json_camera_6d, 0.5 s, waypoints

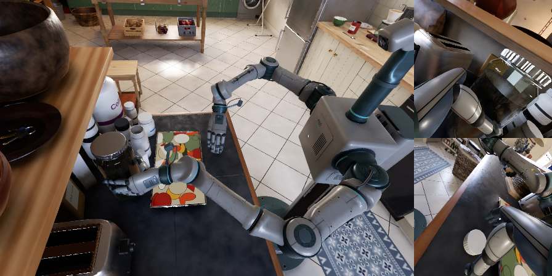R 54 15 896, -7 67 74, -7 73 -68, 93, tips 15 -14 120, 21 108 117, 4 109 121, -13 110 117, -29 105 96. L -269 103 638, -80 -22 56, 57 -56 60, 93, tips 16 12 122, 21 -105 118, 3 -102 123, -13 -101 121, -28 -95 102. Camera 717, 6 -68 -73
{"right": {"position": [0.054, 0.015, 0.896], "rotation": [0.995, 0.097, 0.005, -0.068, 0.733, -0.677], "gripper": 0.093, "thumb": [0.015, -0.014, 0.120], "index": [0.021, 0.108, 0.117], "middle": [0.004, 0.109, 0.121], "ring": [-0.013, 0.110, 0.117], "little": [-0.029, 0.105, 0.096]}, "left": {"position": [-0.269, 0.103, 0.638], "rotation": [-0.178, -0.801, -0.572, 0.570, -0.558, 0.603], "gripper": 0.093, "thumb": [0.016, 0.012, 0.122], "index": [0.021, -0.105, 0.118], "middle": [0.003, -0.102, 0.123], "ring": [-0.013, -0.101, 0.121], "little": [-0.028, -0.095, 0.102]}}

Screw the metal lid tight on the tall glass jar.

{"right": {"position": [0.055, 0.014, 0.896], "rotation": [0.995, 0.098, 0.006, -0.068, 0.732, -0.677], "gripper": 0.093, "thumb": [0.015, -0.014, 0.120], "index": [0.022, 0.108, 0.116], "middle": [0.004, 0.109, 0.121], "ring": [-0.013, 0.110, 0.117], "little": [-0.028, 0.105, 0.096]}, "left": {"position": [-0.293, 0.120, 0.660], "rotation": [-0.176, -0.799, -0.575, 0.557, -0.563, 0.611], "gripper": 0.086, "thumb": [0.022, -0.022, 0.122], "index": [0.021, -0.086, 0.123], "middle": [0.004, -0.089, 0.123], "ring": [-0.013, -0.100, 0.121], "little": [-0.028, -0.095, 0.102]}}
